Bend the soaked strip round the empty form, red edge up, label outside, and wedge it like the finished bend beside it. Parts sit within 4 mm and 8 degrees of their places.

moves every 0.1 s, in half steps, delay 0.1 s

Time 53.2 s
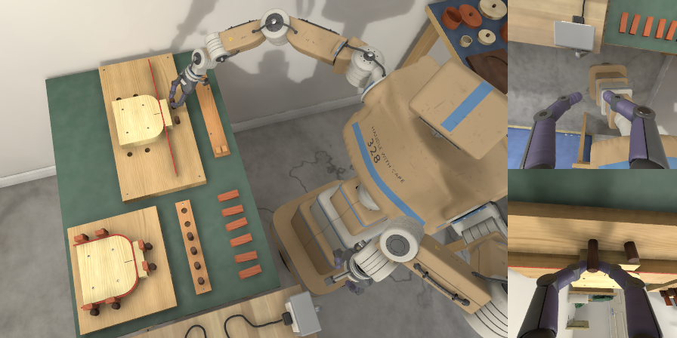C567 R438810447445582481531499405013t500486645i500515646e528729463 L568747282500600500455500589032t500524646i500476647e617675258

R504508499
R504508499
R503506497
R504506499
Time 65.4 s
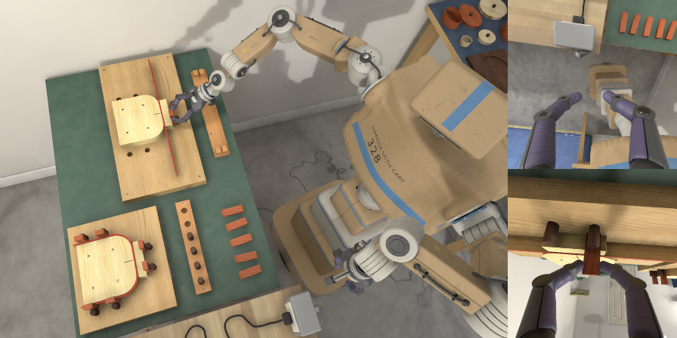C567 R441807430425563481528504404021t500480646i500517646e535733471 L568747282500600500455500589032t500524646i500476647e616675258

Rt500515494i500479491
Rt500518493i500475489
Rt500514495i500480492
Rt500505499i500493498
Rt500499500i500501500
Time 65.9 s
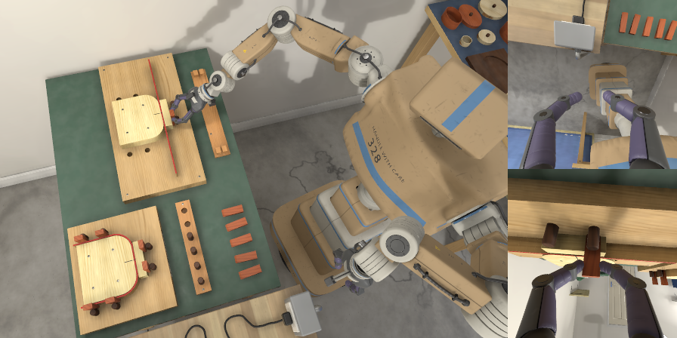C567 R441807429425563481528504404021t500480646i500517646e535734471 L568747282500600500455500589032t500524646i500476647e616675258

Rt500497500i500503500
Rt500496500i500503500
hold
Rt500499500i500503500
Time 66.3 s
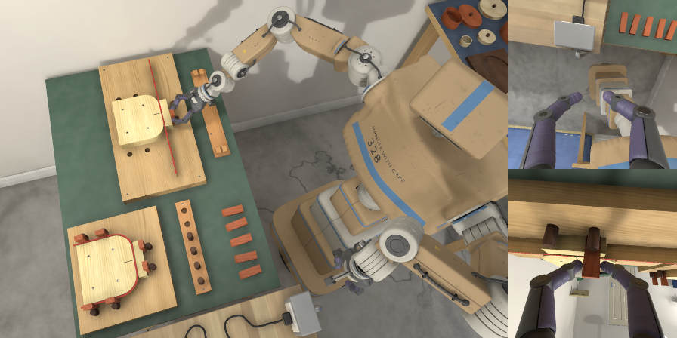C567 R441808430425563481528504404028t500476646i500520646e535734471 L567747282500600500455500589032t500524646i500476647e616675258

Ri500503500
R503490500i500503500
R502468499503498500500
R505448496506494500500
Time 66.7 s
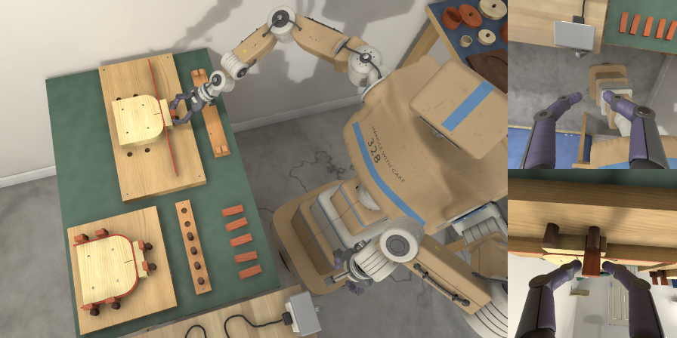C567 R441807430425564481528504404031t500475646i500523646e535734471 L568747282500600500455500589032t500524646i500476647e616675258

R512450487518484500500
R522464473534472500500
R533478458545462501500
R544486444551454501500
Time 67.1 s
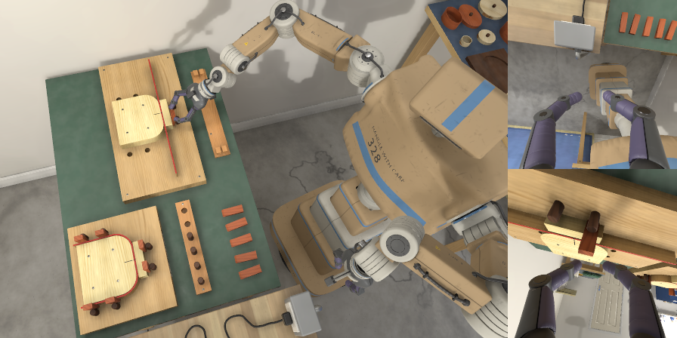C567 R444798426428567481542521412032t500475646i500524646e535729472 L568747282500600500455500589032t500524646i500476647e616675258

R553494433554450501500
R558500429554448501500
R558504426551448501500e469488458
R558506423550446499500e464484449
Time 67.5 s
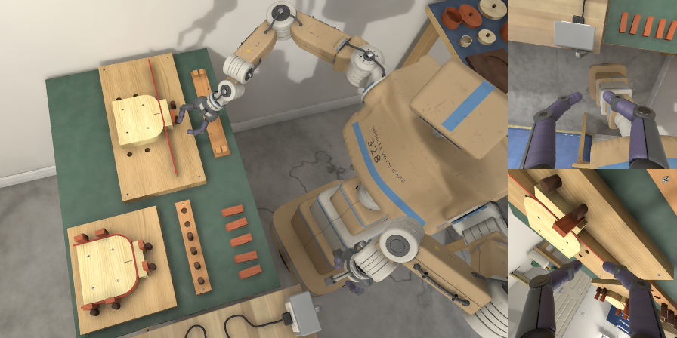C567 R457798409435574483571553454032t500475646i500524646e530726466 L568747282500600500455500589032t500524646i500476647e616675258

R559508425548446498500e463486442
R562510422548444498500e463488432
R561510421547444499500e462486422
R561512421544442499500
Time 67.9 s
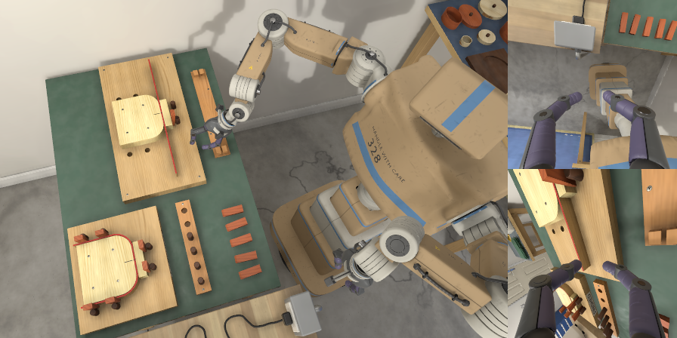C567 R468801395441579485580560501032t500475646i500524646e525724457 L567747282500600499455500589032t500524646i500476647e616675258

R561512424543442497500
R562514422543440497500
R561514424540440497500
R559514425540440497500
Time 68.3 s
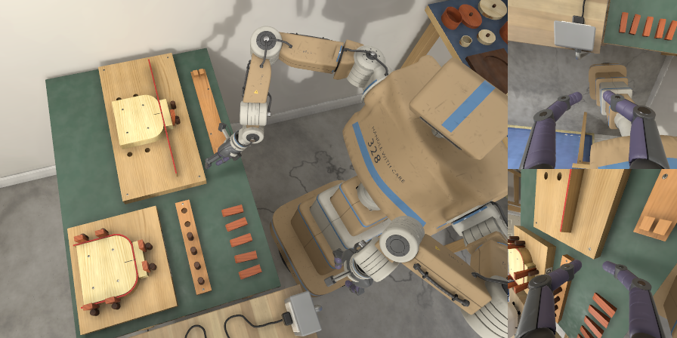C567 R481805378448585486568550553032t500475646i500524646e519722439 L568747282500600500455500589032t500524646i500476647e616675258

R558516426539438496500
R556518428536438496500
R555520432534436497500
R550522438533436495500
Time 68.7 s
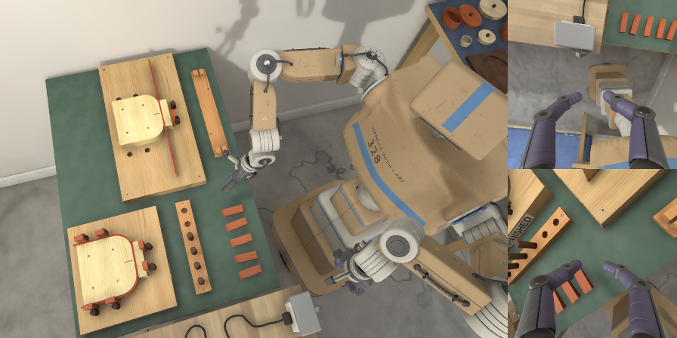C567 R494810360457590489529525592032t500475646i500524646e518721415 L568747281500600500455500589032t500524646i500476647e616675258

R545524445530438495500e514500427
R539524453526442496500
R528522465520452496500
R519522479516462497500
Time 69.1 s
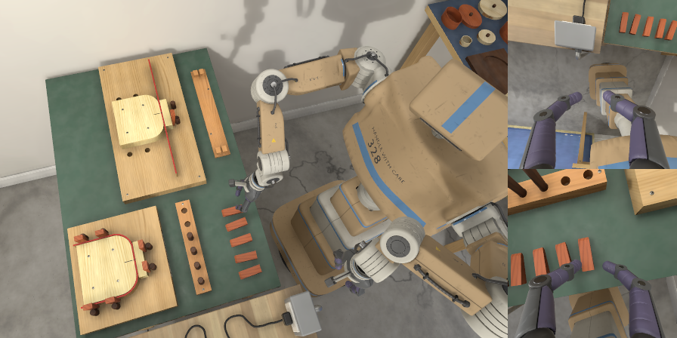C567 R503816350465593491488505599032t500475646i500524646e521722401 L568747281500600500455500589032t500524646i500476647e616675258

R511518491509474498500
R506512498506484498500
R501504502503492500500
hold
